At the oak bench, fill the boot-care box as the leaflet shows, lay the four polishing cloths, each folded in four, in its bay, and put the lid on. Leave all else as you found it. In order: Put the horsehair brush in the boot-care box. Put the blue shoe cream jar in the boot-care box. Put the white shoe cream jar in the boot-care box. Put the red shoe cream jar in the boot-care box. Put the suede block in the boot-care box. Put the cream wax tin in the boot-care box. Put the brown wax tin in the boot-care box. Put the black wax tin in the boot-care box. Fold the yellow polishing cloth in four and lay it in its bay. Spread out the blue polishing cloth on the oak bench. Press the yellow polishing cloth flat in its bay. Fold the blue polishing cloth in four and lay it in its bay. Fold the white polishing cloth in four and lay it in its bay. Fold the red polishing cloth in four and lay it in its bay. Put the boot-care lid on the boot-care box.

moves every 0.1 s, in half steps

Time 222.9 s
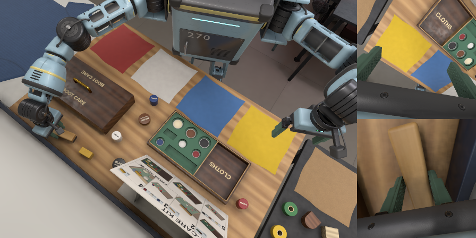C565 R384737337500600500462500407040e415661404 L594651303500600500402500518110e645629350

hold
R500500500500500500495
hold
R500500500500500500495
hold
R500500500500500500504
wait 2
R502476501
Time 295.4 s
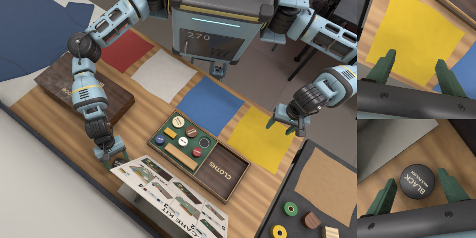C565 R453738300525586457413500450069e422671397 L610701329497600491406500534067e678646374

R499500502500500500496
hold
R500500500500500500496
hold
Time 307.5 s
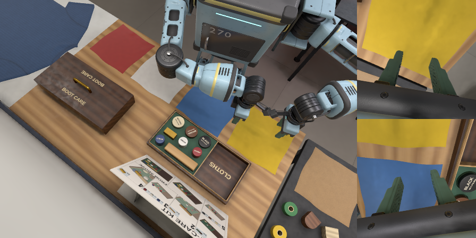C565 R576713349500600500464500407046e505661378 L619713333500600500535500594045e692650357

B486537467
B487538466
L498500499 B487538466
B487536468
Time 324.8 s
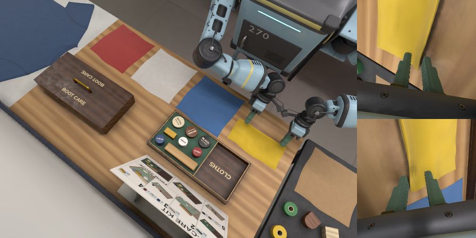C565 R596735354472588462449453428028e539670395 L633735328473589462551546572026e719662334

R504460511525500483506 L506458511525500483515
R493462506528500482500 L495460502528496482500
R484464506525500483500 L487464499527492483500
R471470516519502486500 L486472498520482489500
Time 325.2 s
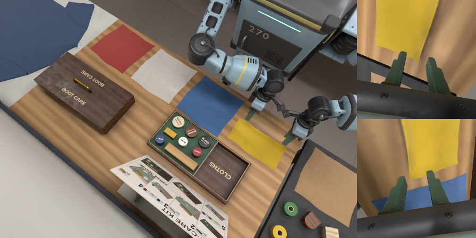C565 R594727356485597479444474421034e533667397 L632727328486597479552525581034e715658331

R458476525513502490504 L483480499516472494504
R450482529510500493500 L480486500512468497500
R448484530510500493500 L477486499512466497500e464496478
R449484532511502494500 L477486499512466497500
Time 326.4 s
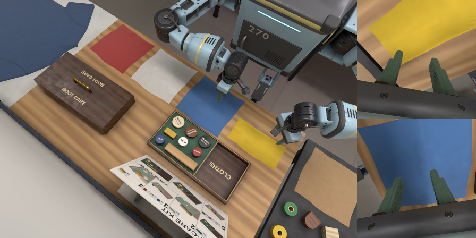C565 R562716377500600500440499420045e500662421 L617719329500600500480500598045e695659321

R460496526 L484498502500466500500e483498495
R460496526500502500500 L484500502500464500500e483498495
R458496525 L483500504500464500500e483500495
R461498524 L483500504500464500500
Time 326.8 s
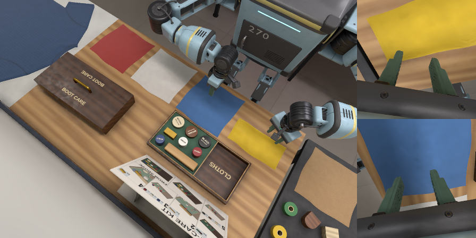C565 R553716383500600499439499421045e494661431 L614719329500600501454500589045e691659320

R461496524502502501500 L484498502500464500500
R460496526 L484500502500466500500
R458496525500502500500 L484502502500464500500
R458496525 L483502504500464500500
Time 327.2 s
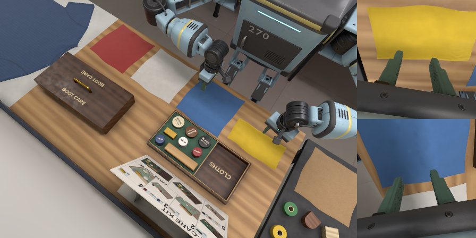C565 R544715388500600500438500421045e489660441 L610719330500600501431500573045e687660319

R460498526500502500500 L483500504500466500500
R469498521 L487498501498472499500
R478498515 L491500500498480499500
R489498506 L496500500500490500500
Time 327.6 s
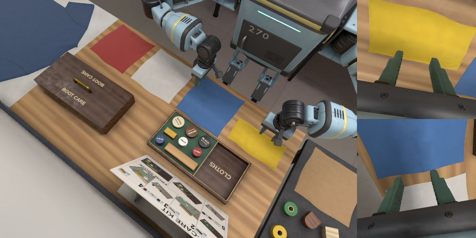C565 R538714393500600500438500422045e486659449 L608719330501600500419501559045e684661319

hold
R500500500
hold
L500502500
L498514499
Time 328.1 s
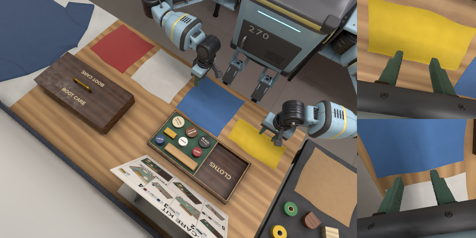C565 R538714393500600500438500422045e486659450 L608719330501600501419500559045e684661319

L496528498
L494540499
L493546501
L494550499e492516503
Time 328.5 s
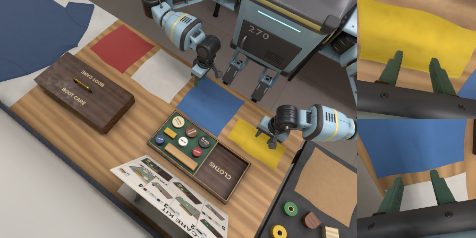C565 R538714393500600500438500422045e486659450 L606728330501600501419500559045e682665319

L495552498e492516503
L495550498e492520503
L497550501500502500500
L497540501
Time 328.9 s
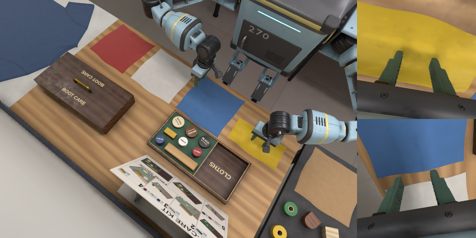C565 R538714393500600500438500422045e486659450 L605739330501600501419500559045e680669320

L500528500
L500514500
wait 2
L500500500
hold
L500502500
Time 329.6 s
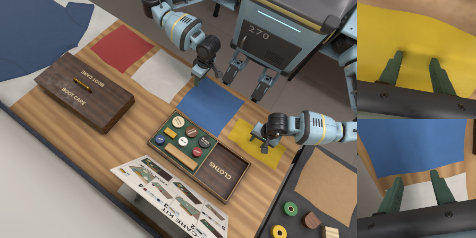C565 R538714393500600500438500422045e486659450 L605742330501600501419500559045e680671320

L500506500
L500508500
L500508500
hold
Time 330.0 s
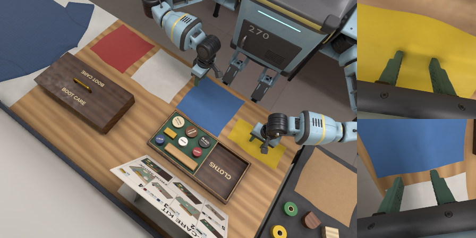C565 R538714393500600500438500422045e486659450 L605743330500600501419500559045e680671321

hold
hold
L502506501500500500495
hold
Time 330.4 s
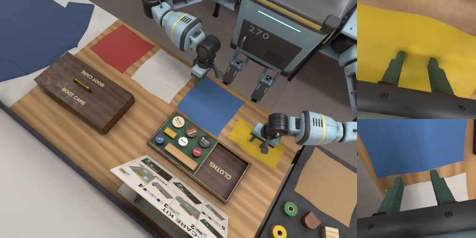C565 R538714393500600500438500422045e486659450 L605743330500600501419499559040e681672321

hold
hold
L501506498499500497495
hold
L503506499
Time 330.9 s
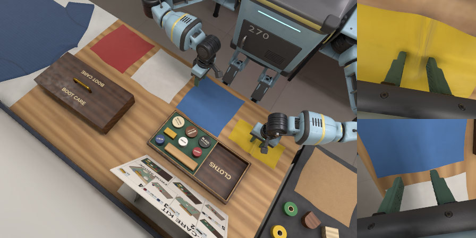C565 R538714393500600500438500422045e486659450 L605743330500600500420500559035e680672321

hold
L503506499500500500495
hold
hold
hold
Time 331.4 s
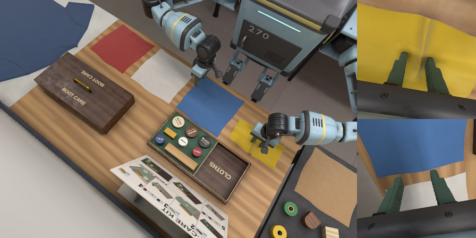C565 R538714393500600500438500422045e486659450 L605743330499600500420499559030e681672321

L503508499501500498494
hold
hold
L503506499
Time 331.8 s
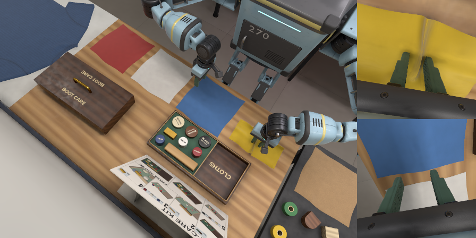C565 R538714393500600500438500422045e486659450 L605743330500600501420499559025e680672321

L503506499499500497495
hold
hold
hold
L502508501500498500495
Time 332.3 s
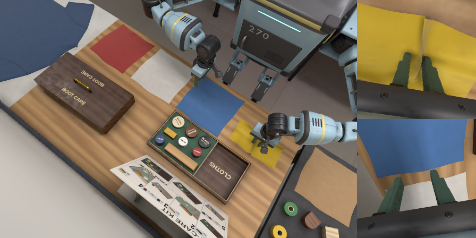C565 R538714393500600500438500422045e486659450 L605743330500600500420500559020e680672321

hold
L503506499501500498500
hold
L503508499501500498495
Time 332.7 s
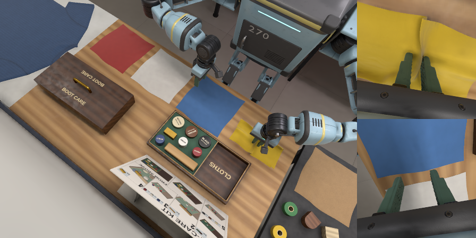C565 R538714393500600500438500422045e486659450 L605743330500600501419500559016e680672321

hold
L503506499
hold
L503506499500500500496
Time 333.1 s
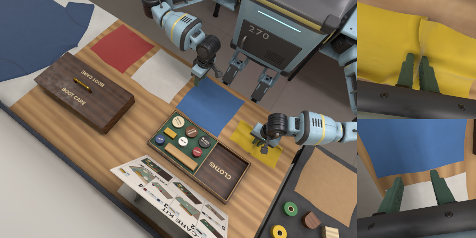C565 R538714393500600500438500422045e486659450 L605743330500600501419500559006e680672321

hold
hold
hold
L503508499
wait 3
L504506500
hold
hold
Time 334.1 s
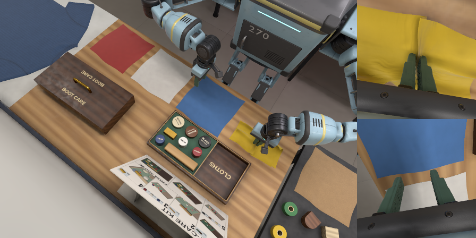C565 R538714393500600500438500422045e486659450 L605743330500600501419499559006e680672321

L502508501
hold
L503506499
hold
hold
hold
hold
L502508501
hold
hold
L503506499
hold
hold
hold
hold
L502508501
hold
hold
L503506499
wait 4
L502508501
hold
hold
L503506499
hold
hold
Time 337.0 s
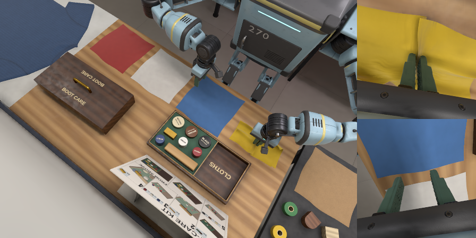C565 R538714393500600500438500422045e486659450 L605743330500600501419499559006e680672321

hold
hold
L502508501
hold
hold
L503506499
hold
hold
hold
hold
L502508501
hold
hold
L503506499
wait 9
L502500501
L502492501
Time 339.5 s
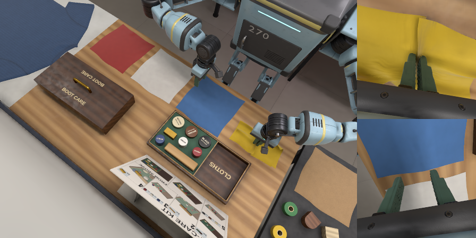C565 R538714393500600500438500422045e486659450 L605742330500600501419500559004e680672321

L503482499498500499495
L501474498
L500472500
L499472502
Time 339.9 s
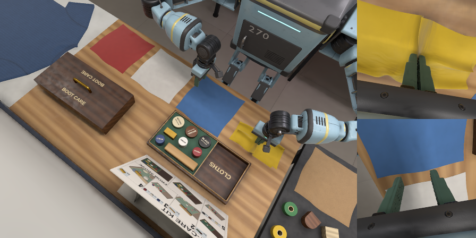C565 R538714393500600500438500422045e486659450 L605738330500600500419500559002e681670320

L500472500
L500474500
L500480500
L499486502
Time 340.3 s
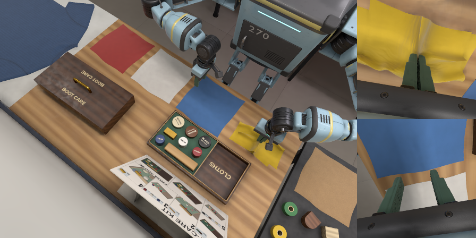C565 R538714393500600500438500422045e486659450 L605732330500600500419500559002e681668320

L500492500
hold
hold
hold
L500506500
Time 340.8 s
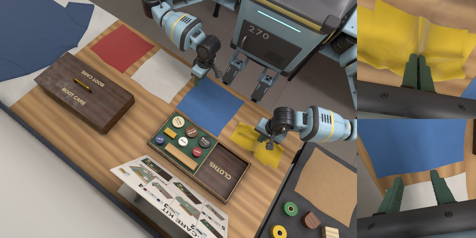C565 R538714393500600500438500422045e486659450 L605731330500600500419500559002e681667319

L501512503
L505518504
L507520505
L507522505
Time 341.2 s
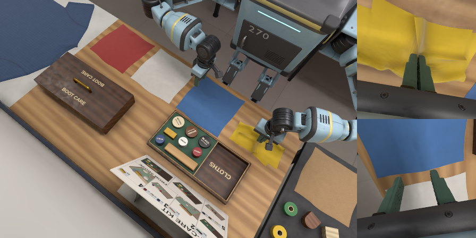C565 R538714393500600500438500422045e486659450 L606734331500600500419500559002e682669320

L505522504
L505522502
L505522504
L504522506
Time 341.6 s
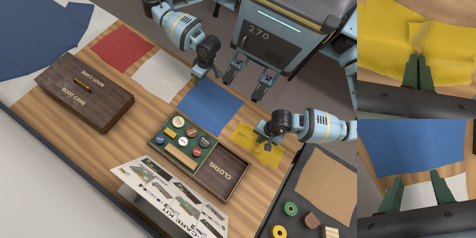C565 R538714393500600500438500422045e486659450 L607739331500600500419500559002e683671321

L502520505
L503518503
L504514502e498500499
L502506501
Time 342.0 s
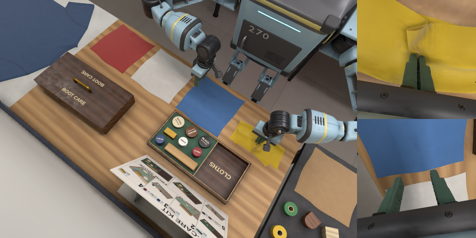C565 R538714393500600500438500422045e486659450 L608742332500600500419500559002e683672321

hold
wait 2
L502502501
L502502501500500500510
L500502500500500500509
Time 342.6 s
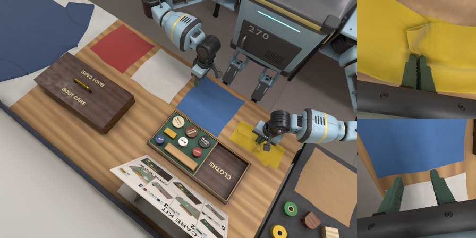C565 R538714393500600500438500422045e486659450 L608743332500600500419500559010e683672321

hold
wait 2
L500502500
L500502500500500500511
hold
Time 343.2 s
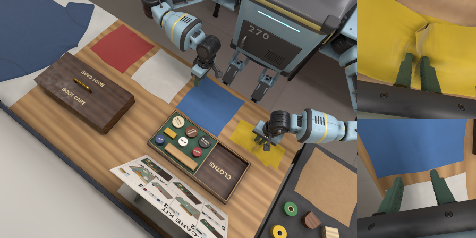C565 R538714393500600500438500422045e486659450 L608743332500600500419500559021e683672321

hold
hold
L500502500500500500511
hold
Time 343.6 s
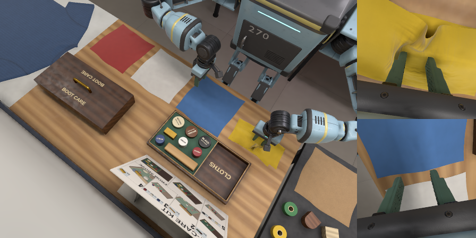C565 R538714393500600500438500422045e486659450 L608743332500600500419500559033e683672321

hold
hold
L500500500499500497512
hold
L500502500500500500500
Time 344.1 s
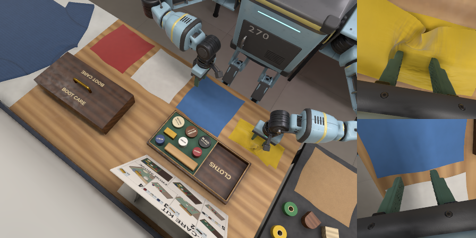C565 R538714393500600500438500422045e486659450 L608742332501600499419501559044e682672321

hold
L500502500500500500511
hold
hold
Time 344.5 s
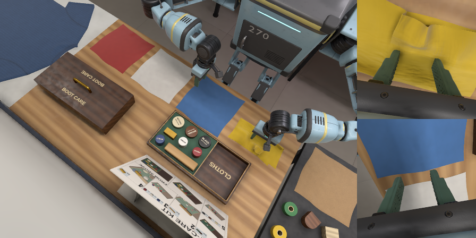C565 R538714393500600500438500422045e486659450 L608743332501600500419501559055e683672321

hold
L500502500500500500511
hold
hold
hold
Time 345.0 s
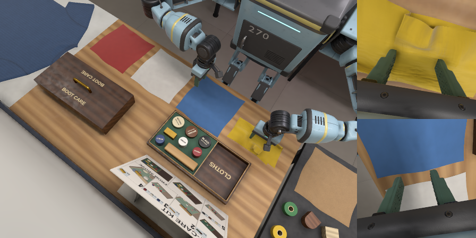C565 R538714393500600500438500422045e486659450 L608743332500600500419500559066e683672321

L499500502500500500511
hold
L498502499
hold
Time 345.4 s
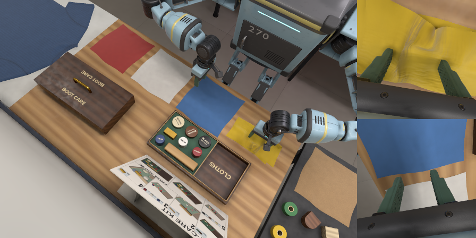C565 R538714393500600500438500422045e486659450 L608742333500600500419500559077e683672321

L500502500500500500506
hold
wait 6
L500504500
hold
